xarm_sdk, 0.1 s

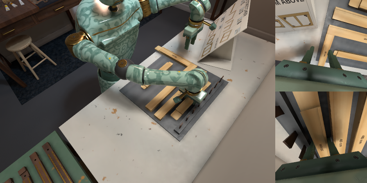R 709 -16 26, -1 23 -97, -100 1 1, 39. L 521 219 123, 0 0 -100, 0 -100 0, 47. Base. Camera 835 -448 688, -44 36 -82, 70 71 -7
right.set_servo_cartesian([709.5, -16.0, 25.5, 179.3, 13.5, -90.7])
right.set_gripper_position(305)
left.set_servo_cartesian([521.4, 218.5, 123.2, 179.9, -0.1, 0.0])
left.set_gripper_position(359)
base.move(0.0, 0.0, 0.0)

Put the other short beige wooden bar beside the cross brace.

right.set_servo_cartesian([709.0, -15.8, 26.2, 179.4, 13.5, -90.7])
right.set_gripper_position(226)
left.set_servo_cartesian([521.4, 218.5, 123.1, 179.9, -0.1, 0.0])
base.move(0.2, 0.1, 0.0)
